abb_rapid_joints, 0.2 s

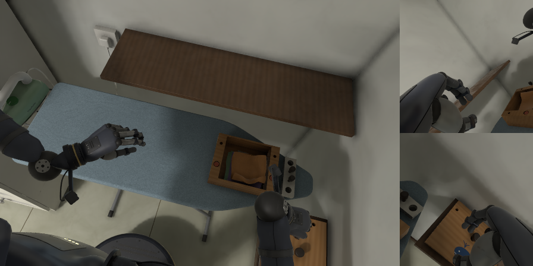R joints -25 52 24 127 21 -108 90, 326 -521 1030, 1 1 -100, 11 -99 -1, 49, tips 15 15 125, 24 79 126, 7 79 126, -10 41 66, -21 39 60. L joints 92 32 -127 138 145 62 -64, 401 -55 1148, 47 -57 -67, -43 51 -74, 24, tips 15 -27 124, 23 -67 125, 7 -66 125, -10 -40 66, -21 -39 60. Torso joints 842. Base. Camera 120 -253 1833, 47 5 -88, 22 -97 7
T_ROB_R: MoveAbsJ [-25.3,52.4,23.7,127.0,20.7,-107.5,90.0], vmax, fine, tool0;
T_ROB_R: g_MoveTo 49.1;
T_ROB_R: Set_thumb [14.9,14.9,124.6];
T_ROB_R: Set_index [23.7,78.8,125.6];
T_ROB_R: Set_middle [6.7,79.1,125.7];
T_ROB_R: Set_ring [-9.9,40.7,65.8];
T_ROB_R: Set_little [-21.0,38.6,59.8];
T_ROB_L: MoveAbsJ [91.9,31.7,-127.1,137.5,144.8,61.9,-64.2], vmax, fine, tool0;
T_ROB_L: g_MoveTo 24.3;
T_ROB_L: Set_thumb [14.7,-27.1,124.1];
T_ROB_L: Set_index [23.4,-66.6,125.3];
T_ROB_L: Set_middle [6.5,-66.3,125.1];
T_ROB_L: Set_ring [-9.9,-40.5,66.4];
T_ROB_L: Set_little [-20.9,-38.8,59.7];
Set_torso [841.6];
Set_base [0.0,0.0,0.0];

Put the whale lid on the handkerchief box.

T_ROB_R: MoveAbsJ [-28.7,50.5,28.4,124.3,19.6,-108.6,92.0], vmax, fine, tool0;
T_ROB_R: g_MoveTo 49.3;
T_ROB_R: Set_thumb [15.1,14.6,124.6];
T_ROB_R: Set_index [23.6,78.8,125.6];
T_ROB_R: Set_middle [6.6,79.2,125.6];
T_ROB_R: Set_ring [-10.0,40.7,65.7];
T_ROB_R: Set_little [-20.7,38.6,59.9];
T_ROB_L: MoveAbsJ [91.8,31.6,-127.2,137.5,144.8,62.0,-64.2], vmax, fine, tool0;
T_ROB_L: g_MoveTo 24.1;
T_ROB_L: Set_thumb [14.9,-26.8,124.4];
T_ROB_L: Set_middle [6.6,-66.1,125.0];
T_ROB_L: Set_ring [-9.9,-40.6,66.4];
T_ROB_L: Set_little [-20.6,-38.7,59.7];
